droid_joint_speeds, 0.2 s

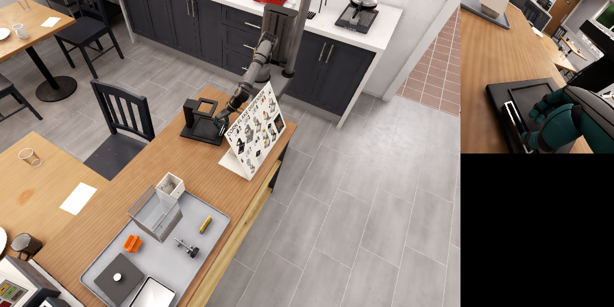R joints -32 36 -28 90 -25 37 83, 597 26 932, 10 5 -99, 63 -77 2, 22, tips 12 22 105, 20 57 105, 6 57 106. Torso joints 535. Base. Camera 1386 509 1991, -51 -27 -82, -49 87 2

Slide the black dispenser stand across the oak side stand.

[-0.03, 0.20, -0.05, -0.34, 0.23, 0.43, 0.42, 0.73, 0.000, 0.000, 0.000, 0.000, 0.000, 0.000, 0.000, 0.000, 0.000, 0.000, 0.000, 0.000, 0.00]
